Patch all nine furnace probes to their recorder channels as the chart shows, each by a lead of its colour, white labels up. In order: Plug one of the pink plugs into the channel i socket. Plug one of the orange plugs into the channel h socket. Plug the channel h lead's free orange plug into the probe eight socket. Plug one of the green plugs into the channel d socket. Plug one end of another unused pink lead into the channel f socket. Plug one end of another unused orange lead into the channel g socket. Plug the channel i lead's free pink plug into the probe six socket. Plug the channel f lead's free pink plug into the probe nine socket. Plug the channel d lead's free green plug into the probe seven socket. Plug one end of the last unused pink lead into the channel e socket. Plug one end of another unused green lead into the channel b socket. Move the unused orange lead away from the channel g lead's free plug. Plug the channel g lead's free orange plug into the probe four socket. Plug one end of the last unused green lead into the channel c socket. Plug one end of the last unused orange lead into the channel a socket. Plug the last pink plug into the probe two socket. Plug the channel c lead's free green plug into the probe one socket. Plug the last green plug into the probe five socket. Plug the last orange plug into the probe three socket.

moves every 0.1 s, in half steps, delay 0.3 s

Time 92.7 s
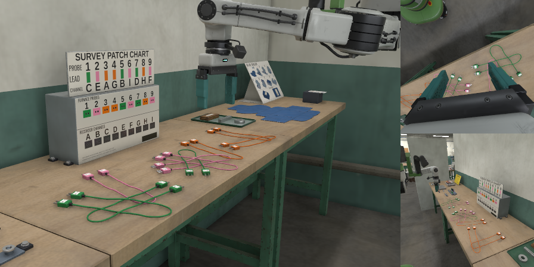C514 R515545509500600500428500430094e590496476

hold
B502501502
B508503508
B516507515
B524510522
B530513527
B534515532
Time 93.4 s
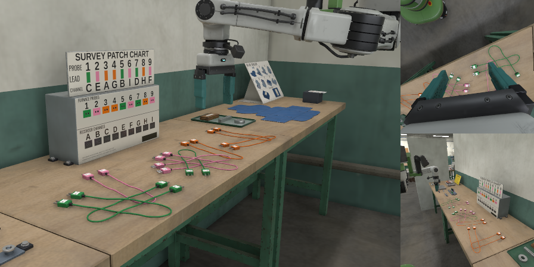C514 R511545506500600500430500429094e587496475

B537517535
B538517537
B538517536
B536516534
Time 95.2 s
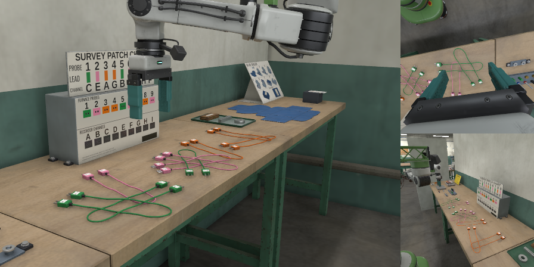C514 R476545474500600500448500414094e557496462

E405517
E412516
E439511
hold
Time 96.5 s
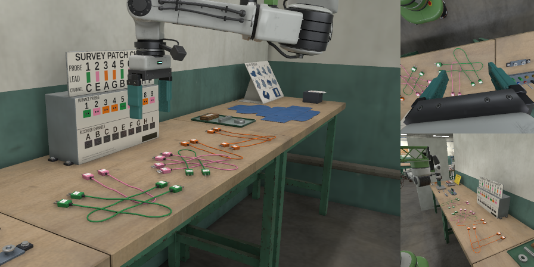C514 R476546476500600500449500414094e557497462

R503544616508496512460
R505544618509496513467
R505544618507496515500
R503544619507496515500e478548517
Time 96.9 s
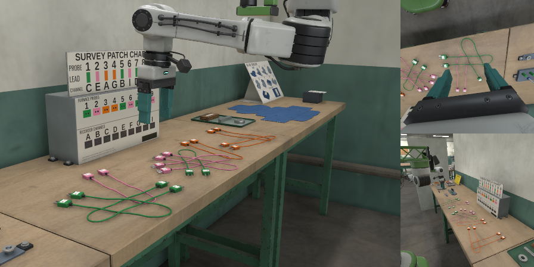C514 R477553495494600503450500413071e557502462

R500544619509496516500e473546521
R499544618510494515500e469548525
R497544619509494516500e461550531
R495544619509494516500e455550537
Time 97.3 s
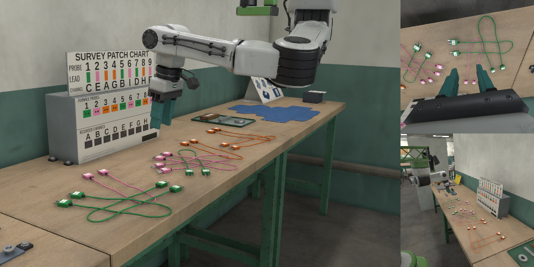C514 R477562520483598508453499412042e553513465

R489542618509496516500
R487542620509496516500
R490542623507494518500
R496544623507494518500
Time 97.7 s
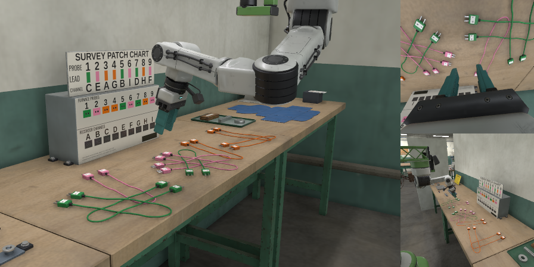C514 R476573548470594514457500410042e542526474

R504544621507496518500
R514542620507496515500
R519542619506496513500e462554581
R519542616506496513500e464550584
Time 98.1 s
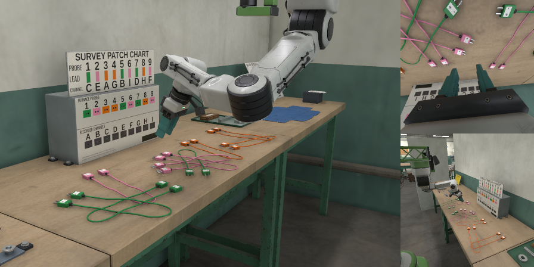C514 R475581571459590517461500408042e534535484

R517542607505496512500e473548585
R513540594504498510500e482544580
R511538565501498507500e493532553
R508534533501500504500
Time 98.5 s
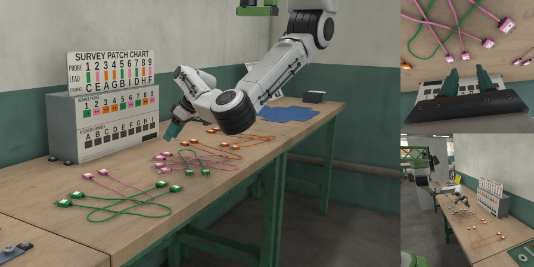C514 R479592599449584520464500407042e524550506

R503522513501500502500
R501510504
R500504500
hold
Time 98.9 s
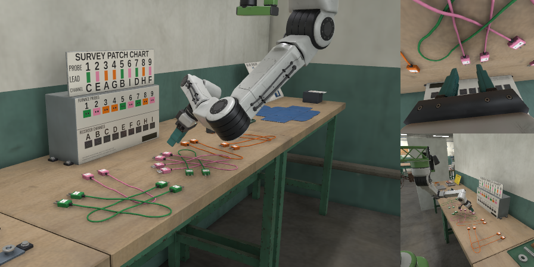C514 R480599608446582520464500407042e524555514

hold
hold
R487512506
R474526510
R474534510
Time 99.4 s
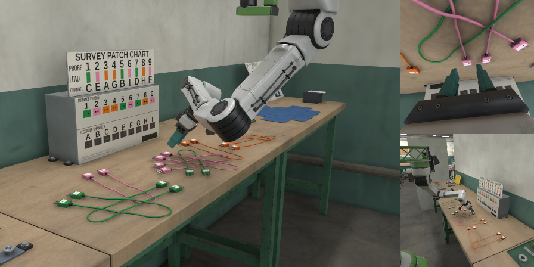C514 R480599609446582520464500407042e524555514

R481534506500500500467
R491530505
R497524503
R500512500
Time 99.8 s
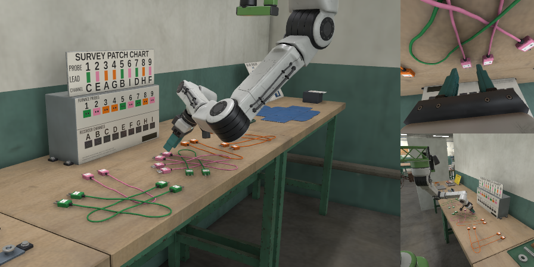C514 R476605610447582520465500407042e524557517

hold
hold
R500500500501500502490
R500500500501500502490
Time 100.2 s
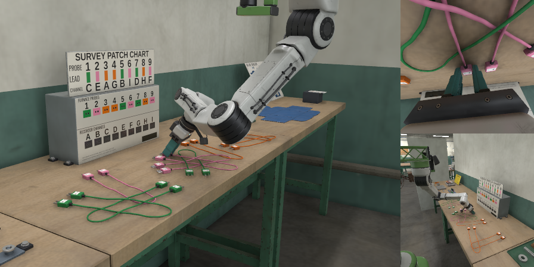C514 R475609611447582520464500407025e525558517

R500498500500500500490
hold
hold
R500500500
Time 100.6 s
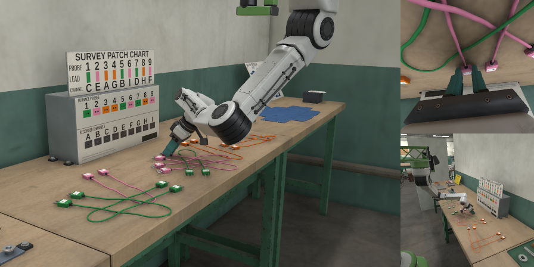C514 R475609611446582521464500407024e525558517

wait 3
R501468504e484486500
R502436517500502500500
R505428554500506500500
R509440593500510500500
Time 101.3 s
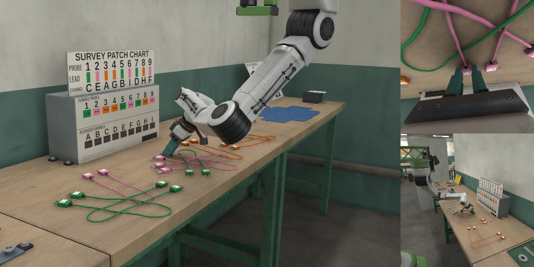C514 R475609611446582520464500407024e525558517

R511464620500512503500e452486600
R509484630500514503500e457486609
R501496635501514502500e468486613
R487500628503514503500e475480609
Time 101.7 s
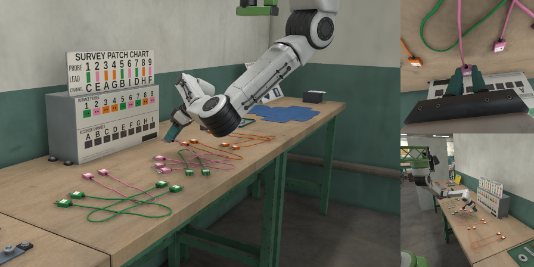C514 R476596621447582523461500408024e517554526

R466500604503510503500e480474589
R451500575501508502500e482474568
R450500546e488480545
R458498528e492484528
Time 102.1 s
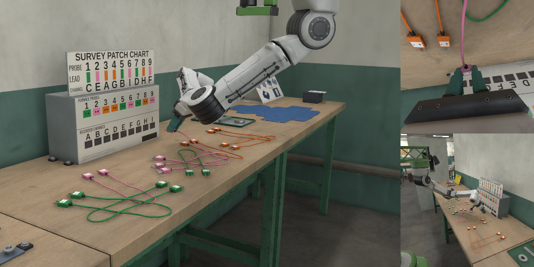C514 R475594649449581527452499412024e509550549

R469498516e495488515
R479500510
R485500505
hold
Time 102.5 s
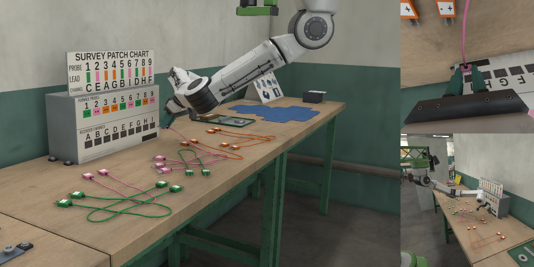C514 R466594662449581530449500414024e506545562

R497498500
hold
R500500500
hold
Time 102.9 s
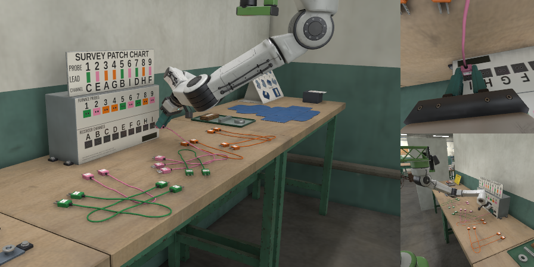C514 R463594663449581530449499414024e506544563

R498500501
R494500505502500499500
R488500508
R482500510
R481500511
R479500513
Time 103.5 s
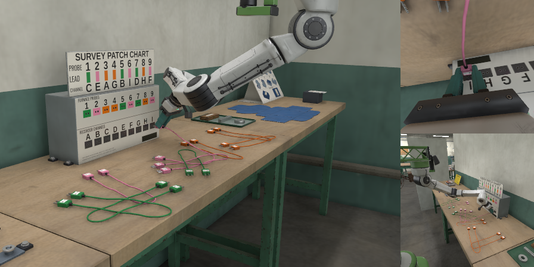C514 R462594663449581530449500414024e506544563

R476500513
R478500511
R476500513
R482500510
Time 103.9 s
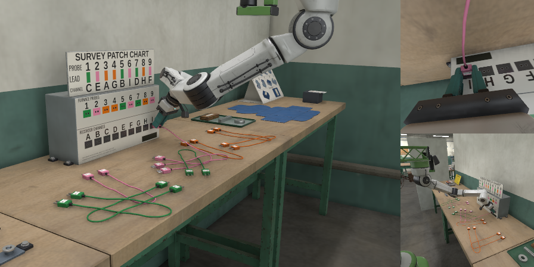C514 R459595666450581530449500414024e506542567

R484500509
R493500504
R502500499
R503500497503500503500
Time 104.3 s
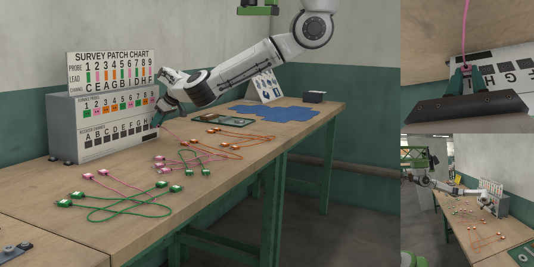C514 R457595666451582529449500414024e506542568

hold
hold
R502500499500500500510
hold
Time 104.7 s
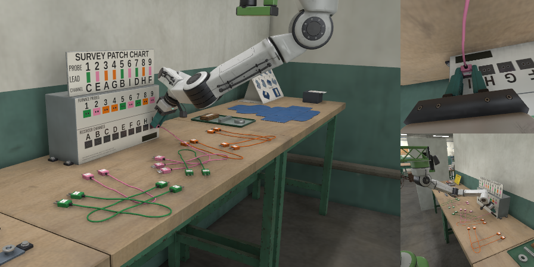C514 R457595666450581530449500414024e506543567

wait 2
R502498499
hold
R512490492e495496488
R531476481
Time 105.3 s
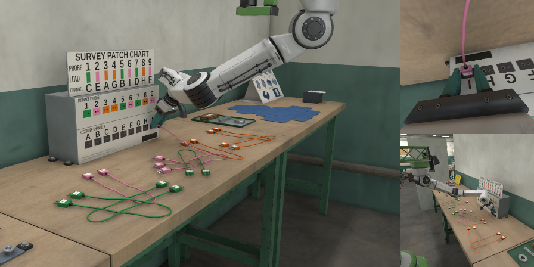C514 R458595666450581530449500414034e506543567

R555466468500502500500
R577464457500508500500
R592480447499514498500e508520432
R599508443499518498500e516528427
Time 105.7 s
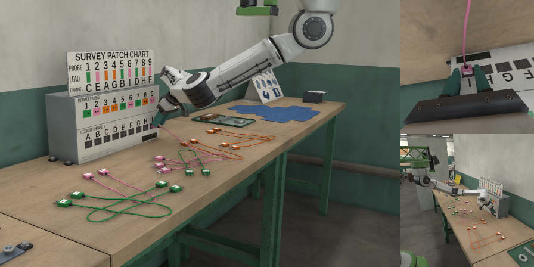C514 R461592664450581530449500414034e505543564

R597530447499520498500e525534431
R590540451499518498500e531536438
R571540462499514498500e527530452
R544538478
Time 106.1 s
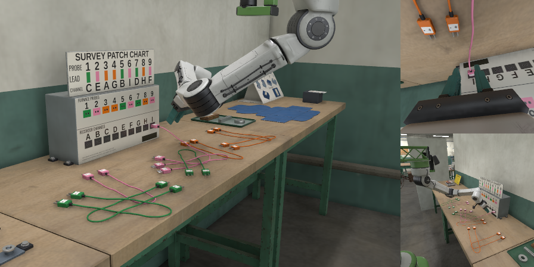C514 R481590652453581535440500420034e509549547

R519530489
R509518495499502498500
hold
R500502500500500500500
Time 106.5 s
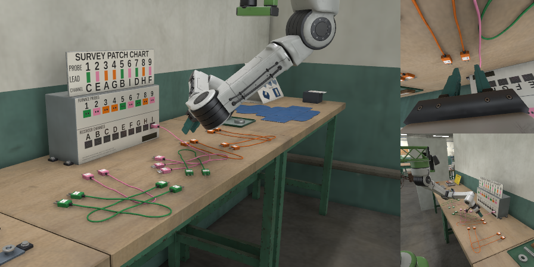C514 R494598646457582538434500425034e514555540

hold
hold
hold
R489512509
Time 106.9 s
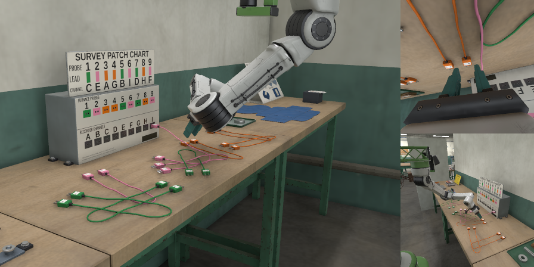C514 R494599645457582538433500426034e514555539

R479526518
R477534520
R486536515
R494532508
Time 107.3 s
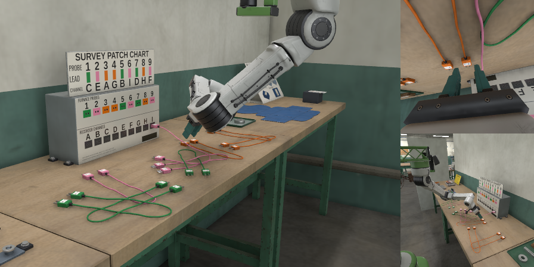C514 R493601646457582538433500425034e514555540

R500524503
hold
R500502500
hold
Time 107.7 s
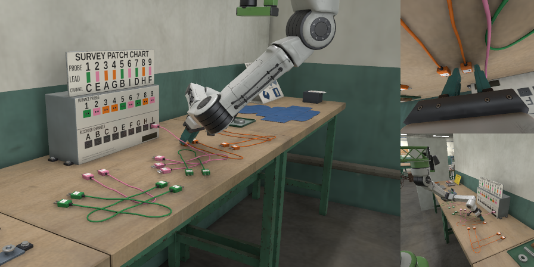C514 R490609649457582538433500425034e516557543

R500500500500500500466
hold
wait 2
R500498500
hold
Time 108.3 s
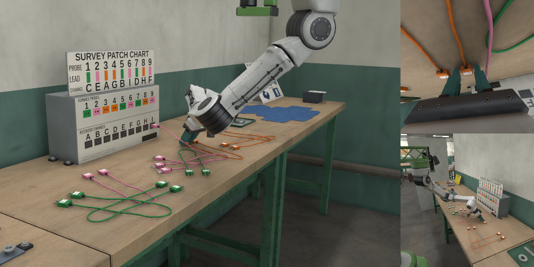C514 R490609649457582538433500425032e516558543

hold
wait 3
R517480486e497492484
R532458470
R525428465500496500500
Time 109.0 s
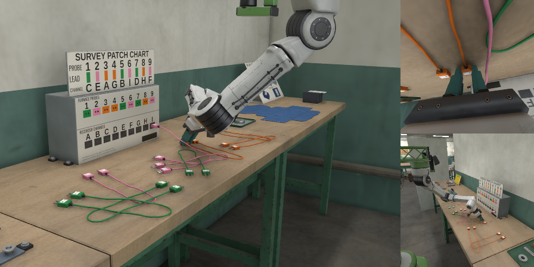C514 R490609649457582538433500425024e516558543

R503410470500490500500
R453424480499484498500e473470500
R407456491499478498500e469466513
R384488510500478500500e474472531
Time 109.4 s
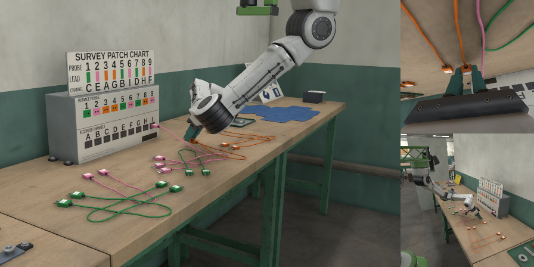C514 R494598644456582538435500424024e514555538

R389508528501482502500e480480547
R407520536501490502500e484486551
R427522537e487486546
R445514532
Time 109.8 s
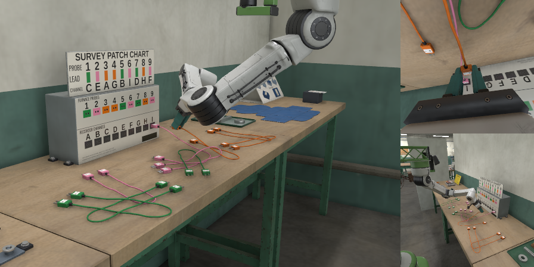C514 R478590643453582531445500416024e510550541

R459504525
R472500516
R481500511
R490500506
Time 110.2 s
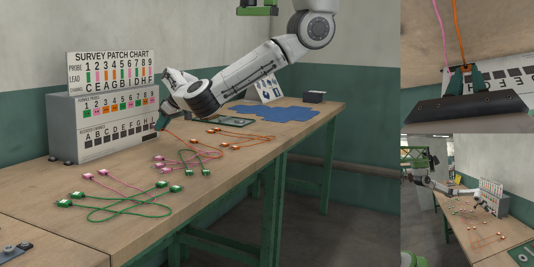C514 R462594650451582529449500414024e507546551

R495500504
R498498501
hold
hold
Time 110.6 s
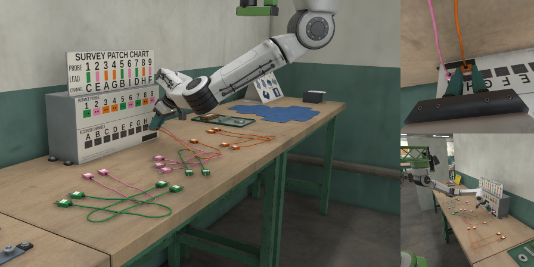C514 R457595653451582530449500414024e506545554

hold
R494500505498498501500
R487502509
R482500513
R481498511
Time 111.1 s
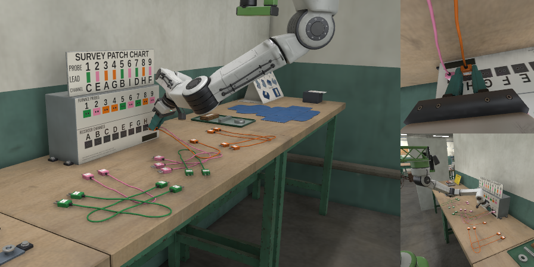C514 R456594653450582529449500414024e506545555

R481498511
R478500514
R476500513
R478500511
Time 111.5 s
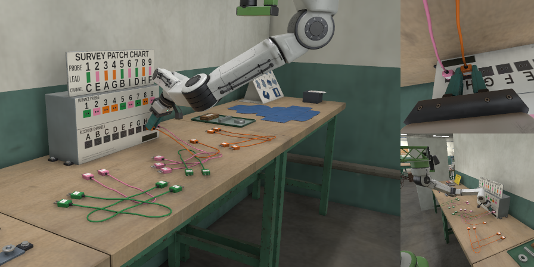C514 R453595655451582529450500414024e505543558

R482500510
R484500509
R493500504
R502500499
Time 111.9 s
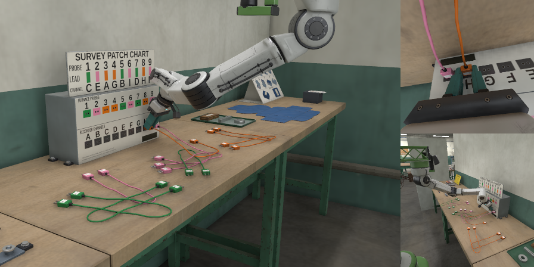C514 R451595656452583528449499414024e505542561

R503498497e498500491
hold
hold
hold
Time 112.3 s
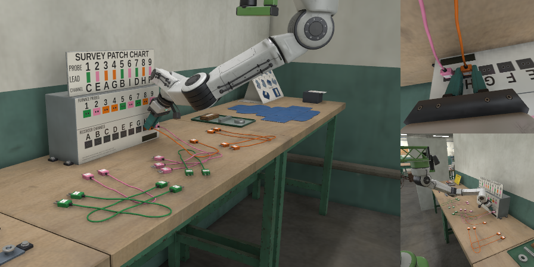C514 R451595656450582529449500414024e505543560

R502498499500500500510
hold
hold
hold
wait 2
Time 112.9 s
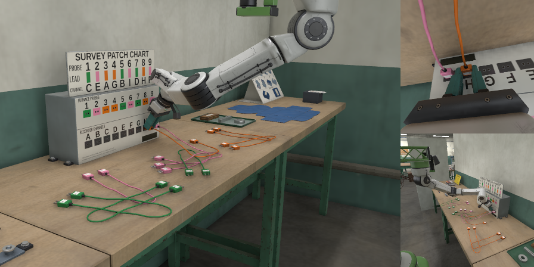C514 R451595656450582529449500414024e504542559

R513492494
R531478484
R556468476500502500500
R580464476500504500500
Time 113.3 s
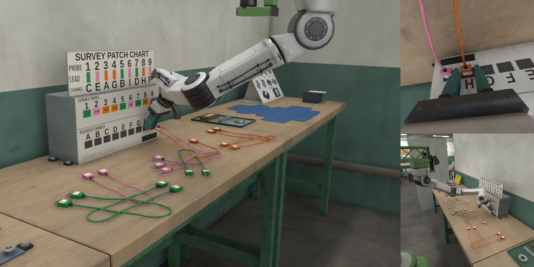C514 R452594656450582529449500414034e504542559

R599472486500508500500e508512467
R612492504500514500500e510514484
R615510517499516498508
R616522524499518498500
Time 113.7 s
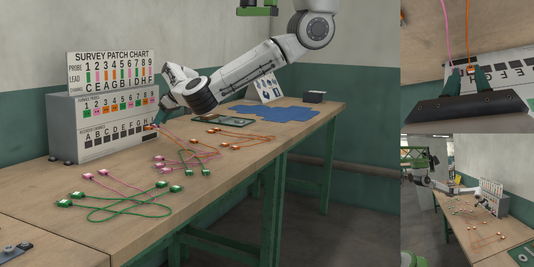C514 R465588651451582530448500415034e505545552

R608528520500516500500
R600534511500514500500e522528507
R576536505499510498500e518522503
R544534502e516518500
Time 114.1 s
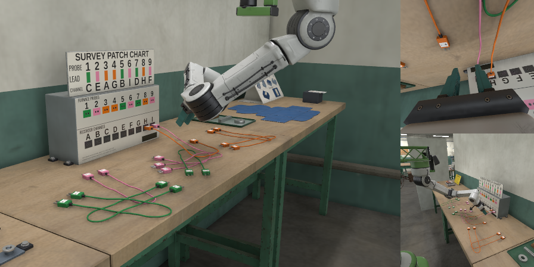C514 R489590655455582536438500422041e508549551

R521528500e511514498
R507516499
R503506500
hold
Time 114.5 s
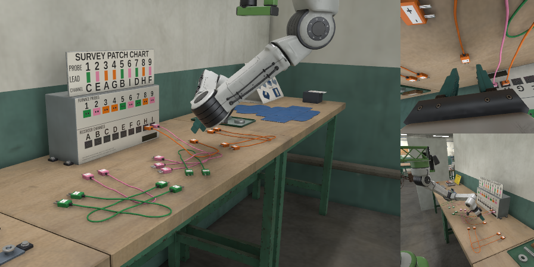C514 R503598656457582538433500425042e513555551

hold
R491514511501502502500
R480528520
R480536520502502499500
R486536515502502499468
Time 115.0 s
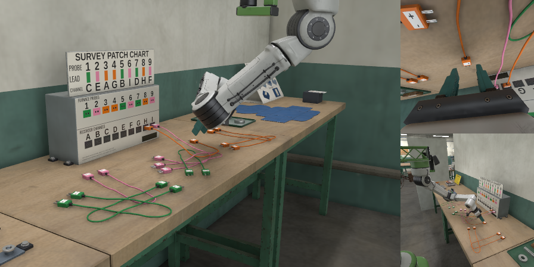C514 R503599656457582538433500425042e514555551

R492532507
R497524503
hold
hold
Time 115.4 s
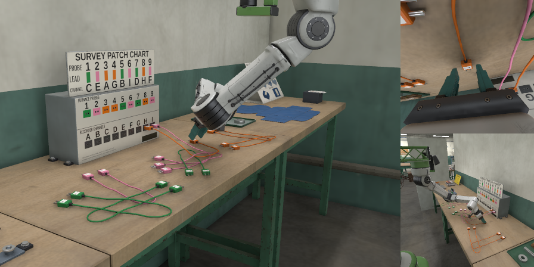C514 R500607660458582539432500427042e515557554

hold
R500500500500500500490
R500500500500500500490
R500500500500500500490
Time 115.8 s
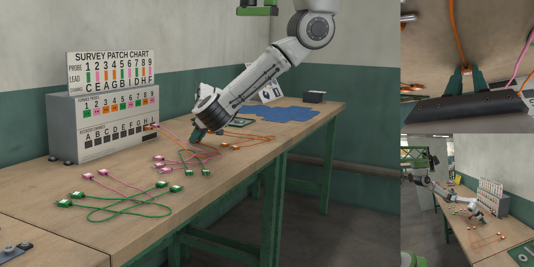C514 R499609660458582539432500427025e516558554

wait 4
R499472498e489486502
R495444497500498500500e480476501
R482420489500494500500e473470500
R470410481500492500500e471466494
R451406471500488500500e468460485
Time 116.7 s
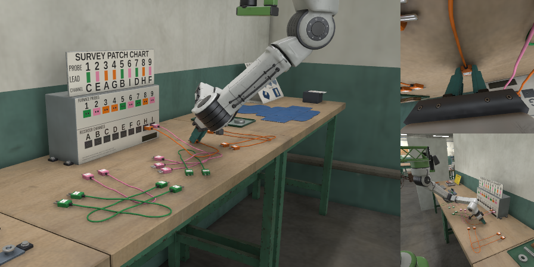C514 R499606660458582539432501426024e514555554

R439410463500486500500
R428416460498486501500
R423422461498486501500
R416430467500486500500
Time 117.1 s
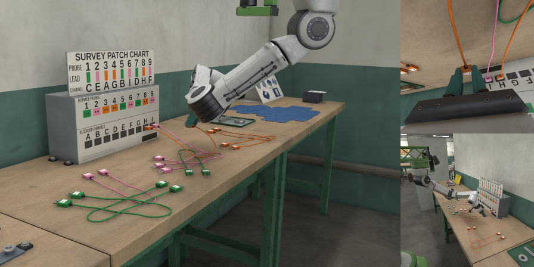C514 R493589656456582537437501423024e509550552

R414440480500488500500e473456494
R419460499500492500500e477458510
R432478517500494500500
R446492523
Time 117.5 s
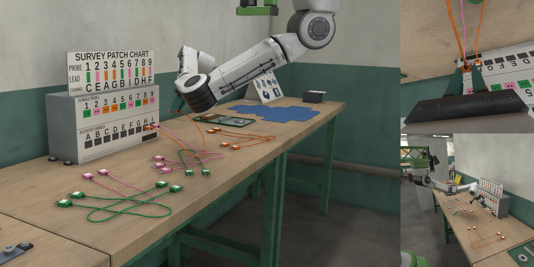C514 R474571647452582531446500416024e502539548

R460498524
R472498516
R482498510
R490498506
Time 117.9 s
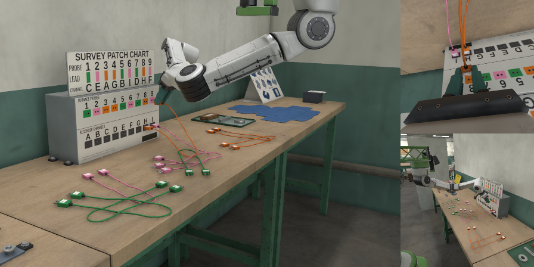C514 R462567650451582529449500414024e500535552

R494500505
hold
hold
hold
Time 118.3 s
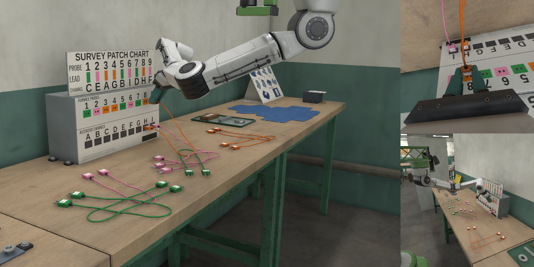C514 R457567653451582529449500414024e499534555

R495500504
R488502508501498502500
R485502510
R482500510
